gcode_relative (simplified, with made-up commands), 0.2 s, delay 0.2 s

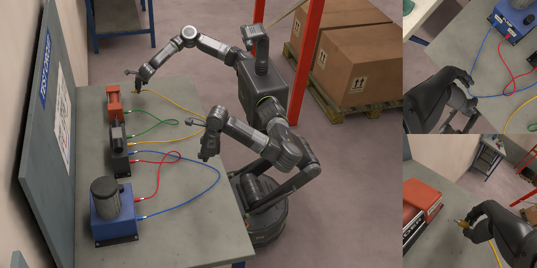R 593 -379 914, 19 1 -98, 1 -100 0, 12, tips 16 32 124, 23 60 125, 7 57 125, -10 43 56, -22 42 50. L 387 357 1112, 4 -69 -73, -19 -72 67, 32, tips 15 -23 124, 24 -70 126, 6 -70 125, -10 -41 66, -21 -39 59. Base. Camera 654 1506 2264, -17 -72 -67, -98 21 1

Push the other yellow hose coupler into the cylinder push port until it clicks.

T1 G91 G1 X13.9 Y0.2 Z-1.9 A0.0 B0.0 C0.0 S0.0
T1 M100 (thumb) 0.9 3.0 -2.0
T1 M100 (index) 0.0 -1.0 -1.0
T1 M100 (middle) 0.0 -1.0 -1.0
T2 G91 G1 X0.0 Y0.0 Z0.0 A0.0 B0.0 C0.0 S32.1
